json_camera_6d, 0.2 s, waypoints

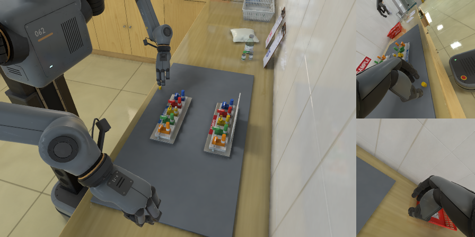R -83 194 526, 1 72 69, 93 25 -28, 28, tips 17 24 123, 25 68 125, 6 69 124, -13 40 67. L -83 -188 1210, 0 73 68, -3 -68 73, 28, tips 16 -25 124, 26 -69 125, 6 -69 124, -13 -40 67. Base. Camera 755, 0 -72 -69
{"right": {"position": [-0.083, 0.194, 0.526], "rotation": [0.372, -0.644, 0.668, 0.928, 0.251, -0.276], "gripper": 0.028, "thumb": [0.017, 0.024, 0.123], "index": [0.025, 0.068, 0.125], "middle": [0.006, 0.069, 0.124], "ring": [-0.013, 0.040, 0.067]}, "left": {"position": [-0.083, -0.188, 1.210], "rotation": [-0.999, 0.024, -0.023, -0.033, -0.684, 0.729], "gripper": 0.028, "thumb": [0.016, -0.025, 0.124], "index": [0.026, -0.069, 0.125], "middle": [0.006, -0.069, 0.124], "ring": [-0.013, -0.040, 0.067]}, "base": [0.000, 0.000, 0.000]}

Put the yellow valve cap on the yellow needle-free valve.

{"right": {"position": [-0.083, 0.195, 0.526], "rotation": [0.373, -0.644, 0.668, 0.928, 0.251, -0.276], "gripper": 0.028, "thumb": [0.017, 0.024, 0.123], "index": [0.025, 0.068, 0.125], "middle": [0.006, 0.069, 0.124], "ring": [-0.013, 0.040, 0.066]}, "left": {"position": [-0.089, -0.190, 1.216], "rotation": [-1.000, -0.024, 0.015, 0.028, -0.691, 0.723], "gripper": 0.028, "thumb": [0.016, -0.025, 0.124], "index": [0.026, -0.070, 0.125], "middle": [0.006, -0.069, 0.125], "ring": [-0.013, -0.040, 0.067]}, "base": [0.000, 0.000, 0.000]}
